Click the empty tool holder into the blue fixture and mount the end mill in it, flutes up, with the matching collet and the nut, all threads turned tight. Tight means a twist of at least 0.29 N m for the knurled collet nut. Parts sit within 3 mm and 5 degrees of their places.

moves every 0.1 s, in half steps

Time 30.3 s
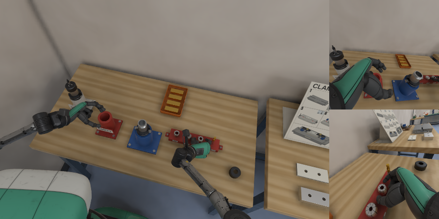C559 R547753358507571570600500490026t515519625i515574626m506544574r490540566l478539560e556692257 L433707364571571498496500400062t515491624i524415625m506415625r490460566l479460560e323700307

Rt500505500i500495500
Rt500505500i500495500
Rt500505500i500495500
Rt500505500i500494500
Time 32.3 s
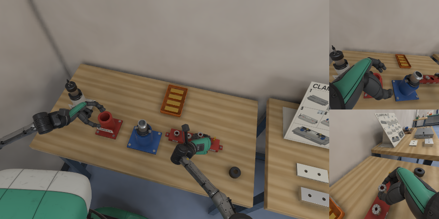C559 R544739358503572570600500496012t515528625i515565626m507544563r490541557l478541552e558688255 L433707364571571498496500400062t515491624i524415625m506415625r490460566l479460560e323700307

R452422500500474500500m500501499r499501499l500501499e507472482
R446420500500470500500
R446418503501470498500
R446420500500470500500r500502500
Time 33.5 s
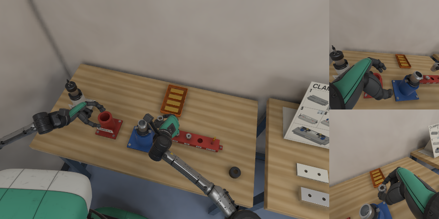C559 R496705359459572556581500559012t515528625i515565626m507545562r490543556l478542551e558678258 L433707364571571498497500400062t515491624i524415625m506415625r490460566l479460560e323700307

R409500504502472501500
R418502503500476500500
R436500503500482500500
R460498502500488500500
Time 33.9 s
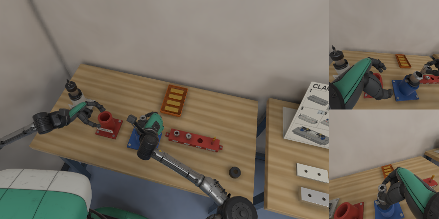C559 R480705360451572549570500571012t515528625i515565626m507545562r490543556l478542551e555680267 L433708364571571498497500400062t515491624i524415625m506415625r490460566l479460560e323700307

R482498501
R493498499
hold
hold
R500500500
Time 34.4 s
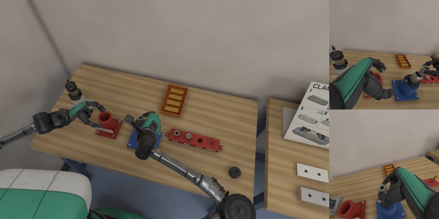C559 R478705360450572549569500572012t515528625i515565626m507545562r490543556l478542551e554680269 L433707364571571498496500400062t515491624i524415625m506415625r490460566l479460560e323700307

R502504501
R502506504
R501508506
R499510504
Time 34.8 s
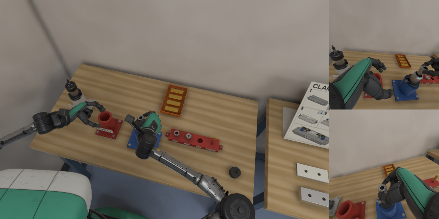C559 R479707361450572549570500572012t515528625i515565626m507545562r490543556l478542551e554680269 L433707364571571498497500400062t515491624i524415625m506415625r490460566l479460560e323700307

R499510502
R500510500
R501510498e501498496
R501510498e500496497
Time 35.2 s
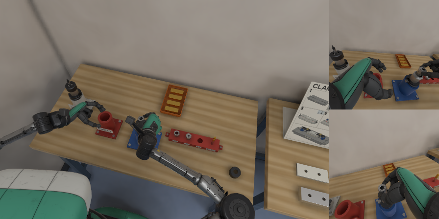C559 R479709361450572549569500572012t515528625i515565626m507545562r490543556l478542551e554681269 L433707364571571498497500400062t515491624i524415625m506415625r490460566l479460560e323700307

R500508500
R500512500t501522493
R500512500
R500512500
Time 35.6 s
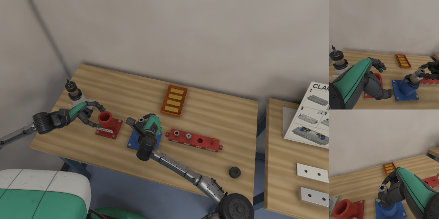C559 R479712361450572548569500572012t514528625i515565626m507545562r490543556l478542551e554682269 L433708364571571498497500400062t515491624i524415625m506415625r490460566l479460560e323699307

R500510500
R500508500
R500508500
R500510500
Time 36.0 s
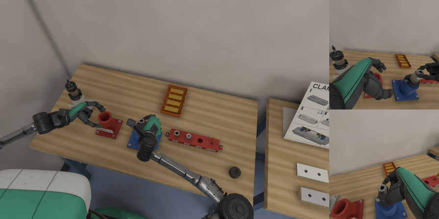C559 R479714361450572549569500572012t514528625i515565626m507545562r490543556l478542551e554683269 L433707364571571498496500400062t515491624i524415625m506415625r490460566l479460560e323699307

R501510498
R501510498
R500510500
R500512500
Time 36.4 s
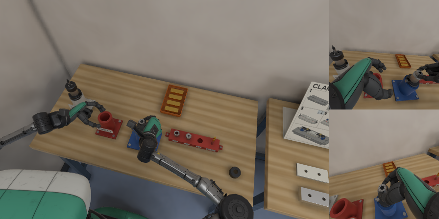C559 R479716361450571549569499572012t514528625i515565626m507545562r490543556l478542551e554683269 L433707364571571498496500400062t515491624i524415625m506415625r490460566l479460560e323699307

R500498500500500500500
hold
hold
hold
hold
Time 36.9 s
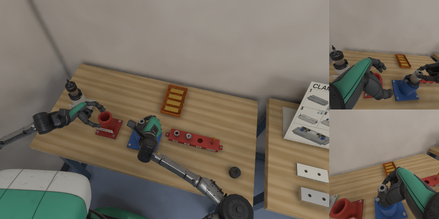C559 R479715361450571549569500572012t514528625i515565626m507545562r490543556l478542551e554684268 L433707364571571498496500400062t515491624i524415625m506415625r490460566l479460560e323699307

hold
R500500500t502521494
Rt502517495i503484495m500500501
Rt501501501i501503501m500500502r500499501
Rt501481502i499526501m500500504r500498504l501499502
Rt499465499i499536498m499500506r500496505l501497503
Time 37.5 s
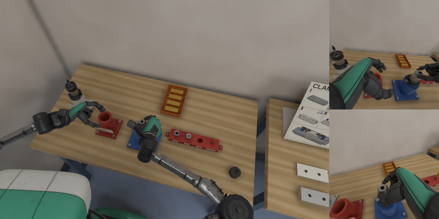C559 R479715361450571549569500572021t515523626i515574627m507545565r490542558l478541551e554684268 L433707364571571498496500400062t515491624i524415625m506415625r490460566l479460560e323699307

Rt500467498i500529497m500498508r500499504l500499505
Rt501481497i501515497m500499507r500500503l500499504
Rt501491498i501506499r500500502
Ri500503499r500500502l500500502
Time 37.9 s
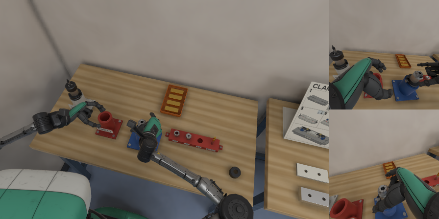C559 R479715361450571549569500572069t515491624i515605624m506543573r490540563l478539557e554684269 L433707364571571498497500400062t515491624i524415625m506415625r490460566l479460560e323699307

Rt500497499m500500501r500500502
R504492495498498499500t500509501i500496501r500500503l501500503
R513476487498496493500t500514501i500491501
R525466479497492485500t500514499i500489500
